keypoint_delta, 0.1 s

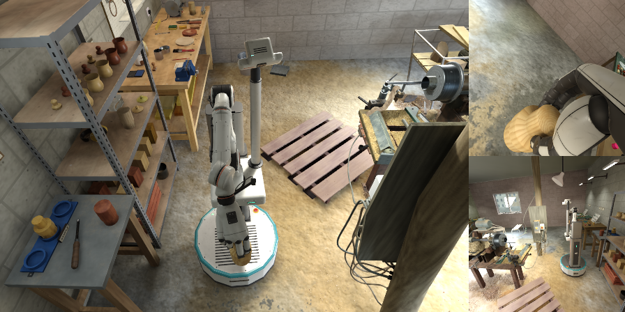R -35 1031 521, -1 100 -1, 25 -1 -97, 46, tips 21 31 176, 33 99 178, 9 98 178, -14 61 80, -31 59 73. Base. Camera 1387, -4 72 69, 100 5 0

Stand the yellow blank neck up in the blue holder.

R500499499504500486496500515t503528493i497484496m500486496r500500500l501500500 B532502426
